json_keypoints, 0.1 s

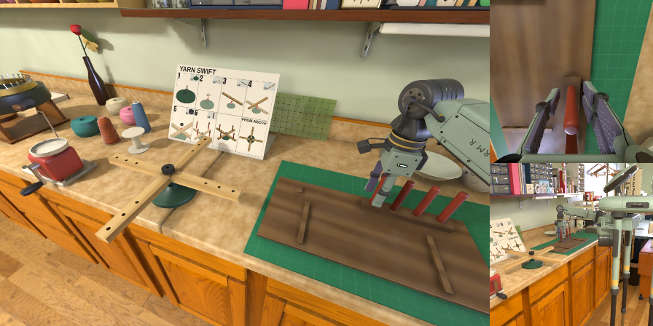R 707 -141 67, 0 0 -100, 100 1 0, 40. Base. Camera 236 33 447, 74 30 -61, 38 -93 0
{"arm": {"points": [707.7, -140.6, 187.0, 677.0, -141.3, 67.1, 737.2, -140.7, 66.8]}, "base": [0.0, 0.0, 0.000]}

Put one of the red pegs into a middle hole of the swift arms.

{"arm": {"points": [707.6, -140.8, 182.0, 677.0, -141.3, 62.1, 737.2, -140.7, 61.8]}}
